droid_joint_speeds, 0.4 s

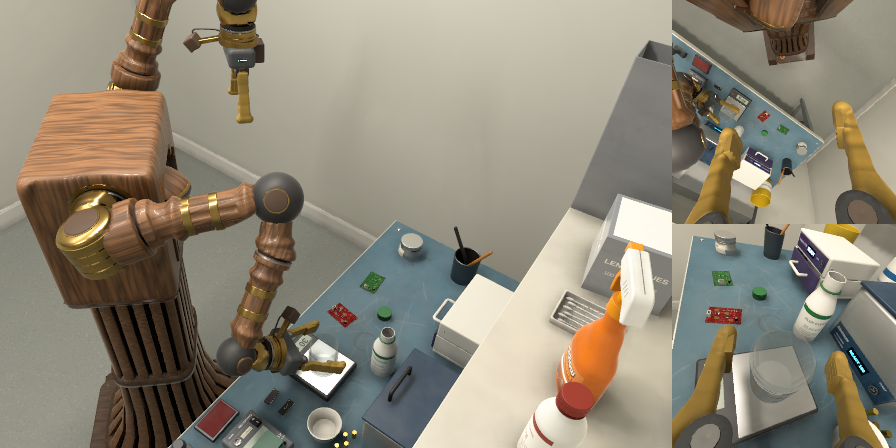R joints 107 -5 -35 130 -36 99 -161, 439 -320 949, 84 31 -45, 35 -94 0, 99. L joints 159 7 66 83 -19 -93 71, 304 -16 1350, -5 -4 -100, -13 99 -4, 100. Torso joints 448. Camera 325 -973 1910, 14 72 -68, 99 -15 4

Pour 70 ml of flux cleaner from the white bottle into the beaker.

[0.61, -0.31, -0.07, 0.23, -0.06, -0.57, 0.49, 0.05, -0.21, 0.04, -0.21, 0.41, 0.21, 0.76, 0.58, 0.00, 0.000]
